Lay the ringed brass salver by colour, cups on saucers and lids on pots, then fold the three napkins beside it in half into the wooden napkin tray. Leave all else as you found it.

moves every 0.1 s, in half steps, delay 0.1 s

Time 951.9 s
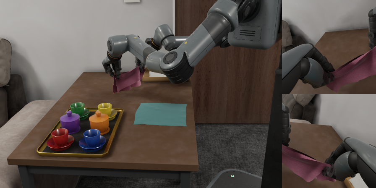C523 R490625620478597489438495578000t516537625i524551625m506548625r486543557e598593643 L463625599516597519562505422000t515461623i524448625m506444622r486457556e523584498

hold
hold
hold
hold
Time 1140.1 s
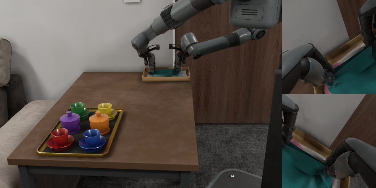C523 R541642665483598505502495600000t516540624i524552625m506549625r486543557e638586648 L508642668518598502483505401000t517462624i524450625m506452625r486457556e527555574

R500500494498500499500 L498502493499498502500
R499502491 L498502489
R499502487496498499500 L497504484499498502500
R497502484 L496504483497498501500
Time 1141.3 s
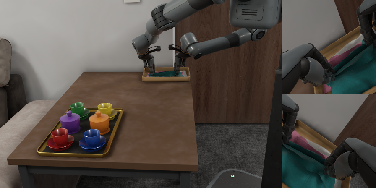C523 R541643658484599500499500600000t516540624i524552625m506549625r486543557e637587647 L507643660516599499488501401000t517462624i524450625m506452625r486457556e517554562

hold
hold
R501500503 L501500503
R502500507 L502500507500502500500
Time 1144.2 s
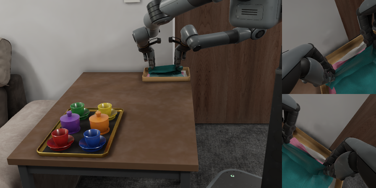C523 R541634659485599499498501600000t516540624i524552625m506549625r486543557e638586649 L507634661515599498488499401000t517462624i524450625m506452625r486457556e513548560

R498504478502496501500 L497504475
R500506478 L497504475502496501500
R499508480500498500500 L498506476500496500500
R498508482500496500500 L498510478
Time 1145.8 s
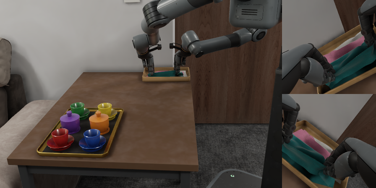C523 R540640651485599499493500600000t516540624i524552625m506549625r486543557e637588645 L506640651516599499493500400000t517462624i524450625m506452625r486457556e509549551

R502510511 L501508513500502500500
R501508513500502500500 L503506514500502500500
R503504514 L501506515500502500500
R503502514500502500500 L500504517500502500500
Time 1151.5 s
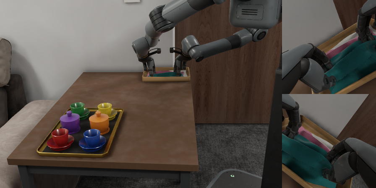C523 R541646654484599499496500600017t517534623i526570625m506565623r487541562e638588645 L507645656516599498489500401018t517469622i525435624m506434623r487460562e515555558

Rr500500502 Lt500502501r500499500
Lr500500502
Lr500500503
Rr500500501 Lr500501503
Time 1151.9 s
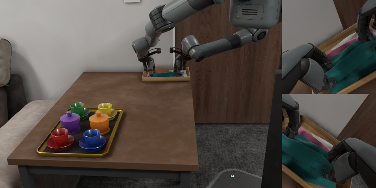C523 R541646654484599499496500600017t517534623i526570624m506564623r487541564e638588645 L507645656516599498489500401020t517471623i525435625m506434624r487459561e515554558

hold
R498500499m500502501 Lr500500502
R498496499t500499500 L499498497
R500490500 L499494497r500500501
R500486500 L500488500
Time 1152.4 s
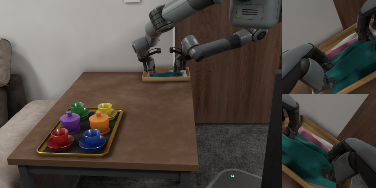C523 R541645654484599499496500600018t517534623i526570624m506565624r487541565e637588645 L507645655516599498489500401021t517472623i525435625m506434624r487459564e515554557

R500482500 L501482503
R500478500t500491500i500499500m500504500r500500502 L502480501t500503500i500497500m500499500r500500502
R500476500t500490500i500501500 L500476500t500506500i501494500m500496500
R500472500m500504500 L500472500t500505500
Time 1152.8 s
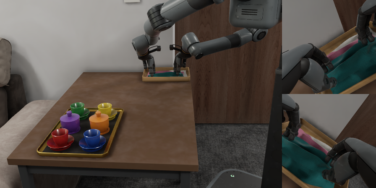C523 R541642654484599499496500600021t517532623i526570624m506567624r487541565e638587646 L507642655516599498489500401021t517472623i525435625m506433624r487460565e513552556

R500470500i500501500 L502468501
R500472500 L500470500
R500476500 L500476500
R500482500 L500482500
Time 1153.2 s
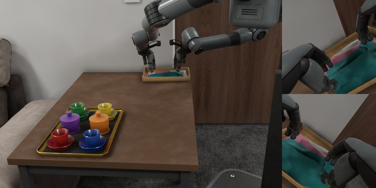C523 R541635654484599499496500600031t517523623i526571624m506571624r487541567e638587646 L507635655516599498489500401031t517477623i526429625m506430624r487459566e510549554

R500490500 L500488500
R500496500
hold
hold
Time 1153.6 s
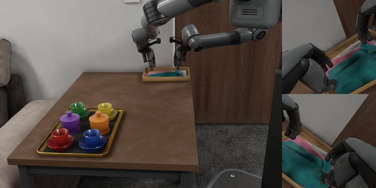C523 R541633654484599499496500600031t517523623i526571624m506571624r487541567e638587646 L506633655516599498489500401031t517477623i526429625m506430624r487459566e509548553

R500494496t500497500i500502500m500502500 L500494496t500503500i500498500m500497500
R499486491t500492500i501508500m500508500e498498506 L499486491t500508500i501492500m500492500
R499476485500498500500t500486500i501513500m500513500 L496474483t500513500i501487500m500487500e482476480
R501468481t500483500i502516500m500517500 L495468479502498501500t500517500i502484500m500484500
R500466477501498498500t500482500i502517500m500518500 L493468474t500519500i502483500m500482500
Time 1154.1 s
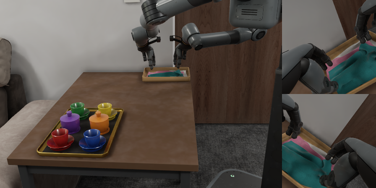C523 R541630652484599499496501600045t517516624i526578625m506578624r487541567e637587647 L506630654516599498489500401044t517483623i526422625m506422624r487459567e507545550

R499470474t500481500i501516500m500518500 L492470469500496500500t500519500i501486500m500482500
R498478471500496500500t500482498i502517499m500518500 L492476465t500518499i501486500m500482500
R499482470500494500500 L491482462498496499500t500512498i501490499m500487500
R499484468500494500500 L489484462498494499500i501493499
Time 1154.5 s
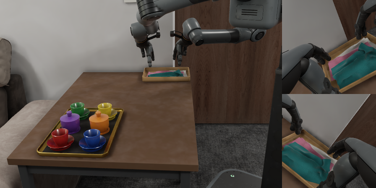C523 R540623647484599499494500600090t517493624i528600625m506600625r487541567e636588646 L504623647515599499492501400088t517506623i528402625m506400625r487459567e503540542

R498484467500494500500 L490484460500494500500i500496499
R498486465500494500500m500501500 L490486458500494500500
R498486465500494500500t500499500 L488486457500494500500
R498486465500494500500e489498496 L488486457500494500500
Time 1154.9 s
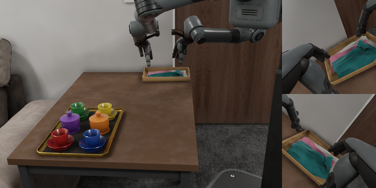C523 R540620639484599498489500599096t517488622i529606624m506607625r487541567e634588644 L502620638515599500497500400096t517512622i529395624m506393625r487459567e501537532

R498486467500494500500 L490486458500494500500
R497486469500494500500 L492486459500494500500
R497484469500494500500 L490486458
R498484467500494500500 L490486460499496497500e500474461
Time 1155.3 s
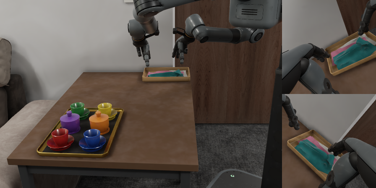C523 R540617632484599498485500599096t516487622i529606624m506607625r487541567e632588642 L500617629515599501501501400096t517512622i529394623m506393625r487459567e500533522

R498486467500494500500 L490486458499494497500
R498486467500494500500 L490486458500494500500
R498486467500494500500 L488486457500494500500
R498486467500494500500 L488484457500494500500
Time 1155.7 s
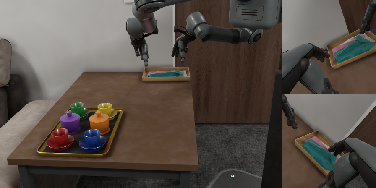C523 R539614625484599497480500598096t516487622i529606624m506607625r487541567e630589640 L497614620515599501505500400096t517512622i529394623m506393625r487459567e501529514

R497486469 L490486460500494500500
R498490476498496499500 L492490469
R499494485 L497494480498498499500
R498496493500498500500 L499498491
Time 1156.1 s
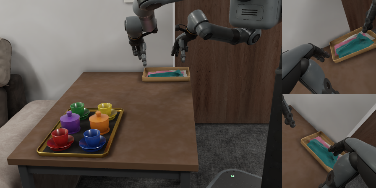C523 R539611618485599496477500597096t516487622i529606624m506607625r487541567e627590637 L495611611515599502509501400096t517512622i529394623m506393625r487459567e503525506

hold
hold
L500498500
hold
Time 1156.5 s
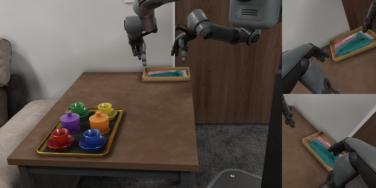C523 R538610617485599496476500597096t516487622i529606624m506607625r487541567e626590637 L495611610516599502510500400096t517512622i529394623m506393625r487459567e503525505

hold
hold
hold
hold
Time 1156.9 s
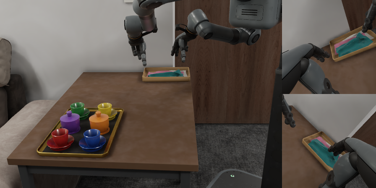C523 R538610617485599496476500597096t516487622i529606624m506607625r487541567e626590637 L495610610516599501510500400096t517512622i529394623m506393625r487459567e503525505

hold
hold
hold
hold
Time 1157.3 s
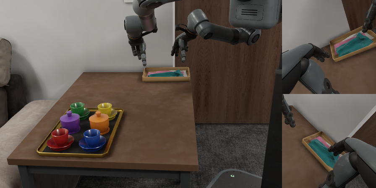C523 R538610617485599496476500597096t516487622i529606624m506607625r487541567e626590637 L495610610516599501510500400096t517512622i529394623m506393625r487459567e503525505

hold
hold
hold
hold
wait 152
done
